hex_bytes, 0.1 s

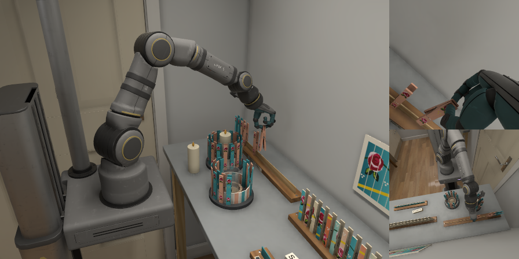R 238 477 998, 0 100 0, 97 0 24, 0, tips 16 30 90, 15 47 91, 5 38 53. Base. Camera 634, -1 43 90, 100 2 0

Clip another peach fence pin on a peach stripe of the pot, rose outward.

7AC7BA7E48038059FFFFF800800800800800800800800800800800800
